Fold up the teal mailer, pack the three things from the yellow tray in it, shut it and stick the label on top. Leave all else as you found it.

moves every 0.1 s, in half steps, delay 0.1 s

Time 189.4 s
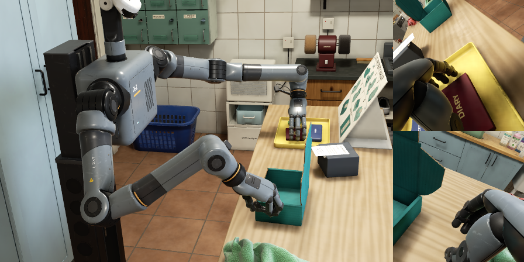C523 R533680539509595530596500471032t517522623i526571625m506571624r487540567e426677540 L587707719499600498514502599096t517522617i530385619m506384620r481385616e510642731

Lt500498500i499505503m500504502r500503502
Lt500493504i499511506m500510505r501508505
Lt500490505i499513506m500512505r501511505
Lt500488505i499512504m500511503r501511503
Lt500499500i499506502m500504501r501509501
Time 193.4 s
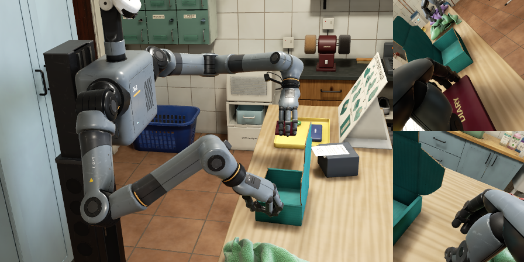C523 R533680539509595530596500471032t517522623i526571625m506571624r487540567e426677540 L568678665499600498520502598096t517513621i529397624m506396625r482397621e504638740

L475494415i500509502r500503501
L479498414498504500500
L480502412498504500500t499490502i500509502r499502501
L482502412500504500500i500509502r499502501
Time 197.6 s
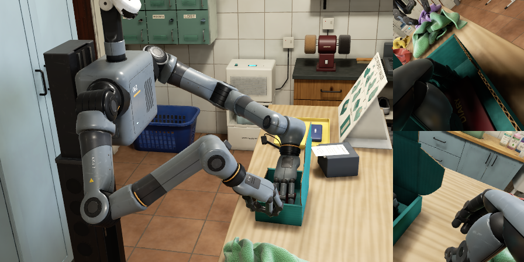C523 R533680539509595530596500471032t517522623i526571625m506571624r487540567e426677540 L554707591499600497529503596096t516517619i529394623m506394625r482393621e517653689

Lt501502499i501492496
Lt501499501r500498499
L498484500
L496456503e511478512
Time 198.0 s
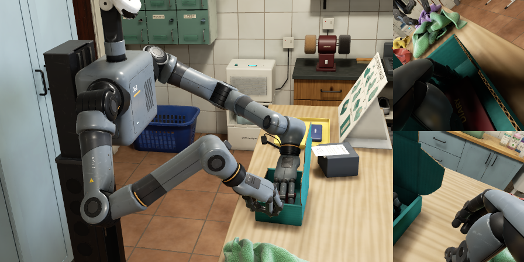C523 R533680539509595530596500471032t517522623i526571625m506571624r487540567e426677540 L554707591499600497529503596096t517521617i530389621m506386621r481386617e517653689

L497428505
L495412507500498500500
L500420520500492500500t500494503i499510503m500506503r501506503
L513442546502484500500t500489505i498516504m500511504r501512504
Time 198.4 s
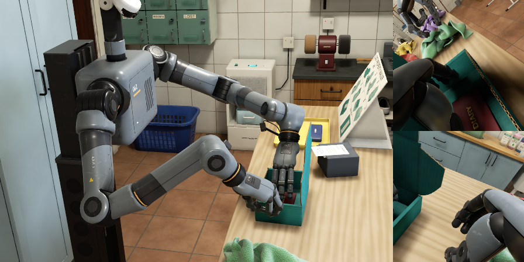C523 R533680539509595530596500471032t517522623i526571625m506571624r487540567e426676540 L553693592499600497528503596096t517520618i530389621m506386621r481386617e519648693

L526466570500476502500t500488505i499514503m500512504r501512503
L538480588500468502500t500489503i499509500m500511502r501510502
L542488596500466502500t500491501i500505498m500511500r501510501
L542490596500466502500t500490500i500506498m500511499r501513500
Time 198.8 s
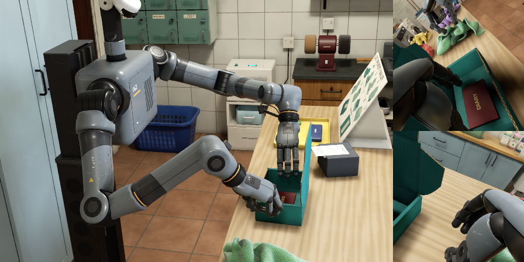C523 R533681539509595530596500472032t517522623i526571625m506571624r487540567e426676540 L558684606500600498511502599089t517508623i528407626m506398625r482398621e519646706

L541492594500466500500t499489500i500502500m500511500r501511500
L539492594500466500500t499496500i500503500m500505500r500504500e477486570
L542490596502464502500t500495500m500504500r500503500
L541490594502466502500t500498500i500503500m500499500
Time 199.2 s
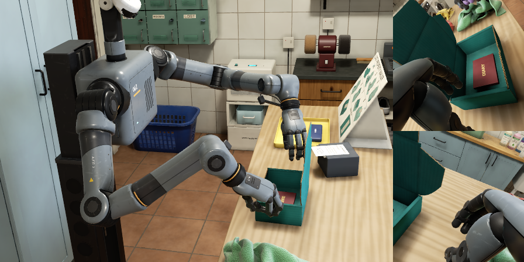C523 R533681539509595530596500472032t517522623i526571625m506571624r487540567e426676540 L567682627500600497484502599069t517496624i527411625m506411625r484411621e513645723

L542492596500466500500t500492500i500505500m500501500
L539490594500466500500t500487500i499507500m500504500
L539494592500466502500t500500499i500499500m500502500
L538500588502464502500t500504500
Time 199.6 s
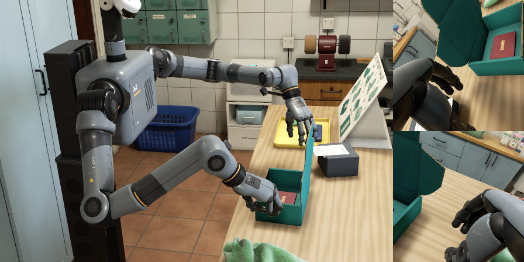C523 R533680539509595530596500472032t517522623i526571625m506571624r487540567e426676540 L576680648500600498459502591059t517490624i527417625m506412624r484412621e507642736

L538504586502464500500
L536506580502464500500
L536510580500464500500
L536510580500464500500e482488522
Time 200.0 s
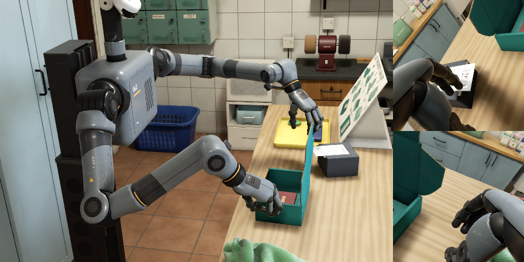C523 R533680539509595530596500472032t517522623i526571625m506571624r487540567e426676540 L585680666500600499435501576063t517493624i527414625m506413624r484412621e501639743

L536510580502464500500e485486519
L537512582502464500500
L536510578500464500500
L536508580502464500500
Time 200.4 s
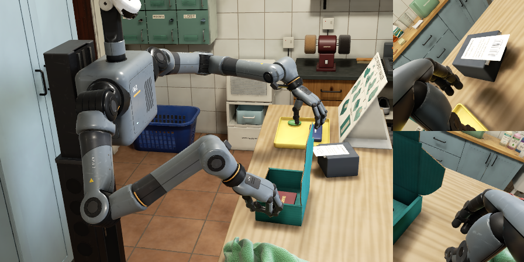C523 R533681539509595530596500471032t517522623i526571625m506571624r487540567e426677540 L593683684500600499417500556064t517494624i527414625m506413624r484412621e498637747

L535512581502464500500
L534516579502466500500
L534526577500474500500
L533542573500484500500
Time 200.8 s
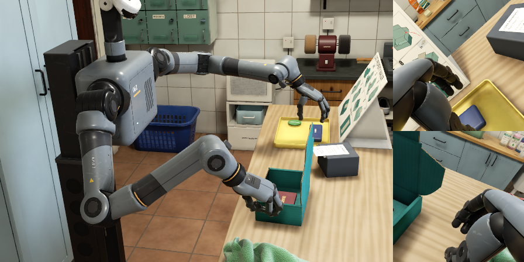C523 R533680539509595530596500471032t517522623i526571625m506571624r487540567e426677540 L601685702500600500405500531064t517494624i527414625m506413624r484412621e497638748

L527558566
L520568551502498500500
L513556534
L505526513
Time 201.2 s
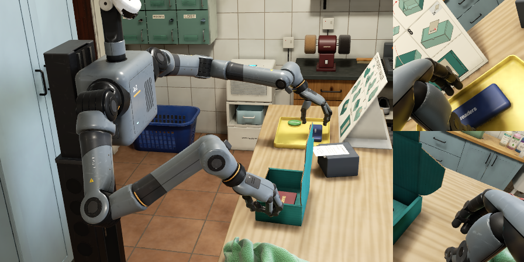C523 R533680540509595530596500471032t517522623i526571625m506571624r487540567e426677540 L607697716499600500403499524064t517494624i527414625m506413624r484412621e498642746

hold
hold
hold
L500510498
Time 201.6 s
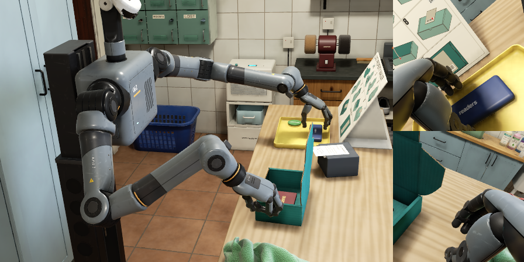C523 R533680539509595530596500471032t517522623i526571625m506571624r487540567e426677540 L608700718500600500403500524064t517494624i527414625m506413624r484412621e498643745

L501520494500498500500
L501526494
L500524498
L500516498
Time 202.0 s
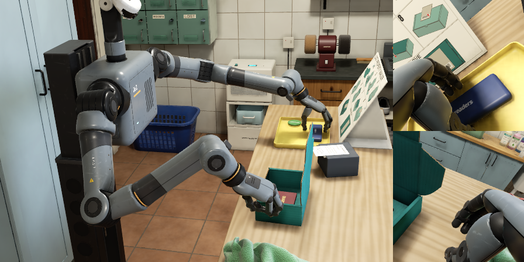C523 R533680539509595530596500471032t517522623i526571625m506571624r487540567e426677540 L608704717499600500403499523064t517494624i527414625m506413624r484412621e498645744

L500504500
hold
Lt500498500i500502500m500503500r500503500
Lt500492500i499507500m500508500r501508500
Lt500489500i499511500m500512500r501512500
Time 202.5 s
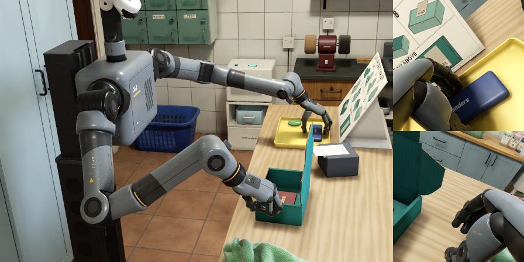C523 R533680539509595530596500471032t517522623i526571625m506571624r487540567e426677540 L608706717500600500403500523063t517493624i527414625m506414624r484413621e498645744

Lt500489500i499511500m500511500r501511500
Lt500497500i500505500m500505500r500505500
Lt500496499i500501499m500500499r500501500
Lt501487498i500504499m500500499r500501500
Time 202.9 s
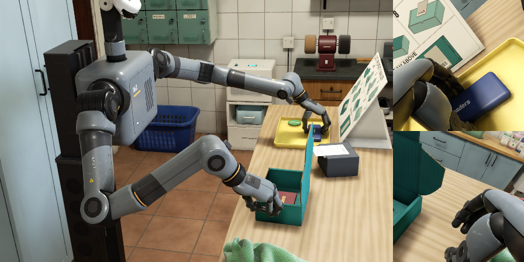C523 R533680539509595530596500471032t517522623i526571625m506571624r487540567e426677540 L608706717500600500403500523048t517488624i526423625m506423625r485423621e498645744

Lt501479497i499508499m500503499r500502500
Lt501480497i499510499m500505499
Lt501479497i499512498m500508499r500503499
Li499513498
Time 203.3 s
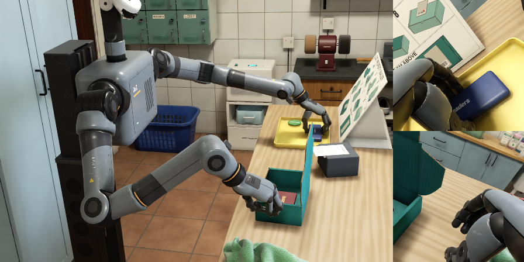C523 R533680539509595530596500471032t517522623i526571625m506571624r487540567e426677540 L608706717500600500403500523047t517485623i526422625m506422624r485422621e498645744

hold
Li499512498
hold
L500492500
L500484500
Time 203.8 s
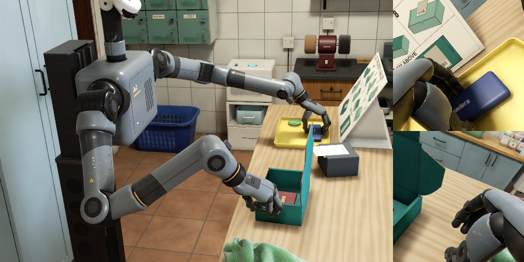C523 R533680539509595530596500471032t517522623i526571625m506571624r487540567e426677540 L608706717499600500403499523047t517486624i526423625m506423625r485423621e498645744

L500474500
L498468498
L496460493e498478511
L493450485
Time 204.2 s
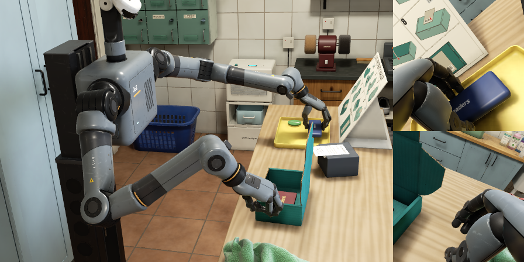C523 R533680540509595530596500471032t517522623i526571625m506571624r487540567e426677540 L608700716500600500403500523047t517486624i526423625m506423625r485423621e498644745

L489442474
L484440462
L480444453
L475452448
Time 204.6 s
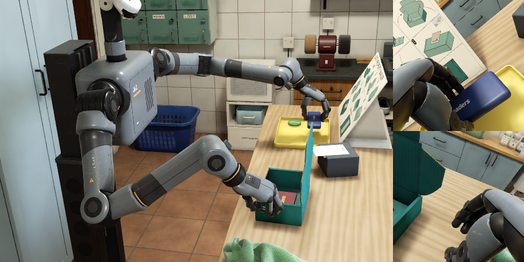C523 R533680540509595530596500472032t517522623i526571625m506571624r487540567e426677540 L605688710500600500403500523047t517486624i526423625m506423625r485423621e497639747

L469470435
L460482424500502500500
L457488419
L455490419498502500500
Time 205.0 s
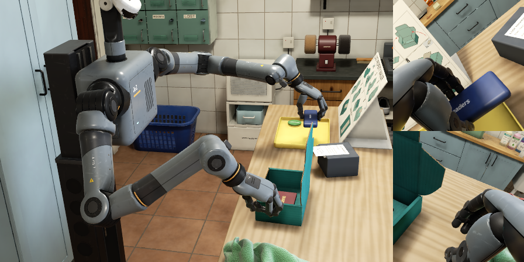C523 R533680540509595530596500471032t517522623i526571625m506571624r487540567e426677540 L598682695500600500403500523046t517486624i526423625m506423625r485423621e496637748

L455490419
L455492419500502502500e512506487
L457490417e517506482
L457488419500502500500
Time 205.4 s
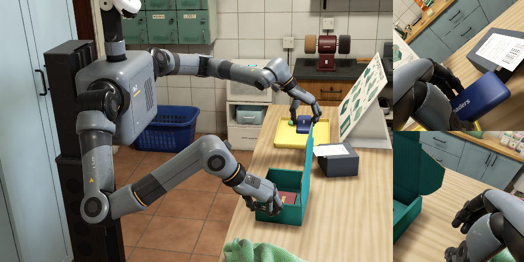C523 R533680540509595530596500471032t517522623i526571625m506571624r487540567e426677540 L588680677500600500403500524046t517486624i526423625m506423625r485423621e498639746

L455490419
L457490419
L459492418498502502500
L463496416498504502500
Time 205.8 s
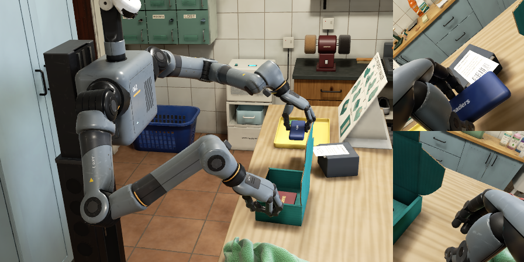C523 R533680540509595530596500471032t517522623i526571625m506571624r487540567e426677540 L578678660500600500403500525046t517486624i526423625m506423625r485423621e502643741

L466500413
L468502413500502500500
L470502412e531512443
L470502412500502500500
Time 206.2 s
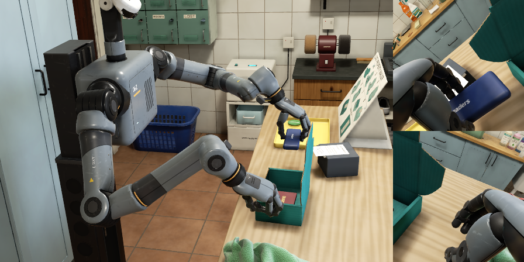C523 R533680539509595530596500471032t517522623i526571625m506571624r487540567e426677540 L571678640499600500404499527046t517486624i526423625m506423625r485423621e508648730

L470502412
L470504412500502498500
L470504412500504498500
L471504414
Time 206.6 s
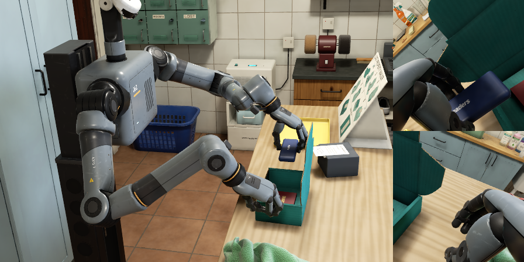C523 R533680539509595530596500471032t517522623i526571625m506571624r487540567e426677540 L564679621500600500404500528046t517486624i526423625m506423625r485423621e514650716

L471504418e515500432
L473506424e512498436
L474510430
L475512438
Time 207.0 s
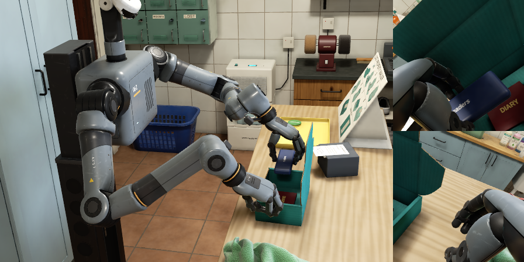C523 R533681539509595530596500471032t517522623i526571625m506571624r487540567e426677540 L558680604500600501404500529046t517486624i526423625m506423625r485423621e518651700

L474514440
L477512445
L485508466
hold
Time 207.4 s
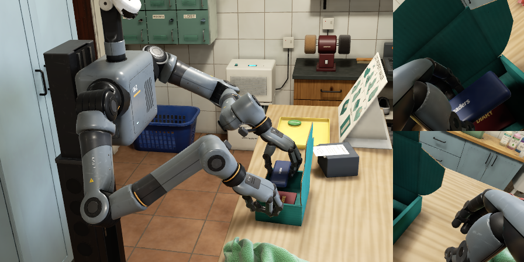C523 R533680539509595530596500471032t517522623i526571625m506571624r487540567e426677540 L553683591500600501404500529046t517486624i526423625m506423625r485423621e517652688

hold
hold
hold
hold
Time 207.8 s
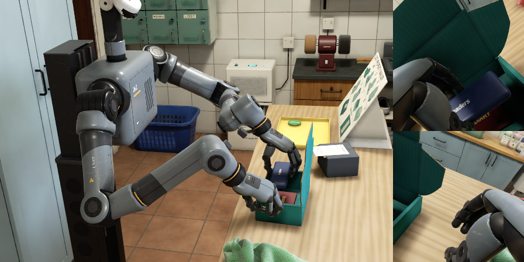C523 R533680540509595530596500471032t517522623i526571625m506571624r487540567e426677540 L553683591500600500404500529046t517486624i526423625m506423625r485423621e517652687

L505522497
L511548496
L509558496e492512502
L505556497
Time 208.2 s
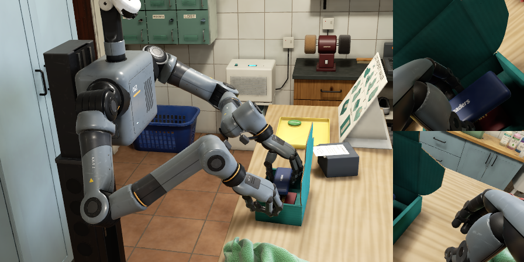C523 R533680539509595530596500471032t517522623i526571625m506571624r487540567e426677540 L554690590500600500404500529046t517486624i526423625m506423625r485423621e516654687

L502552500
L498546500
L498538502
L500526500
